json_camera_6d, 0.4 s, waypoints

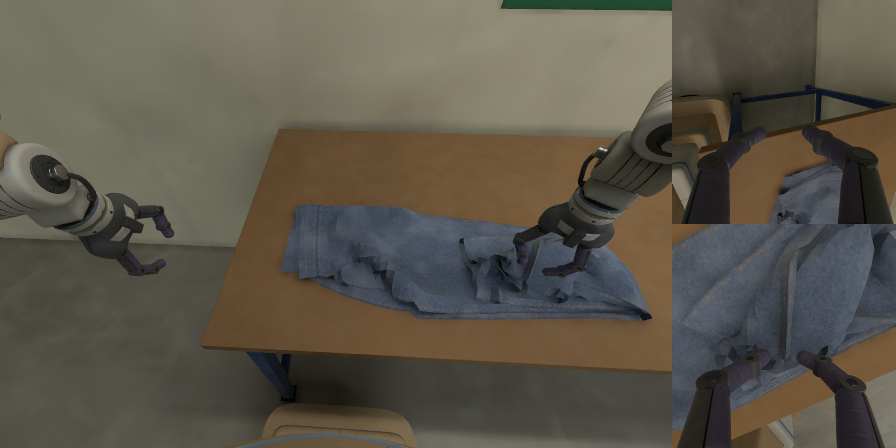R 387 78 525, 1 66 75, 82 42 -39, 27, tips 0 -23 146, 0 22 147. L -314 42 493, 3 36 93, 6 -93 36, 39, tips 0 28 146, 0 -27 147. Base. Head 3 49. Camera 1320, 0 -66 -75
{"right": {"position": [0.387, 0.078, 0.525], "rotation": [0.572, -0.624, 0.532, 0.820, 0.423, -0.385], "gripper": 0.027, "thumb": [0.000, -0.023, 0.146], "index": [0.000, 0.022, 0.147]}, "left": {"position": [-0.314, 0.042, 0.493], "rotation": [-0.998, -0.045, 0.045, 0.058, -0.932, 0.357], "gripper": 0.039, "thumb": [0.000, 0.028, 0.146], "index": [0.000, -0.027, 0.147]}, "base": [0.000, 0.000, 0.000], "head": [0.058, 0.848]}

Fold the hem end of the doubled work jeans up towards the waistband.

{"right": {"position": [0.389, 0.082, 0.529], "rotation": [0.599, -0.606, 0.523, 0.800, 0.452, -0.393], "gripper": 0.028, "thumb": [0.000, -0.023, 0.146], "index": [0.000, 0.022, 0.147]}, "left": {"position": [-0.314, 0.042, 0.493], "rotation": [-0.998, -0.045, 0.044, 0.058, -0.932, 0.357], "gripper": 0.039, "thumb": [0.000, 0.027, 0.146], "index": [0.000, -0.027, 0.147]}, "base": [0.000, 0.000, 0.000], "head": [0.058, 0.848]}
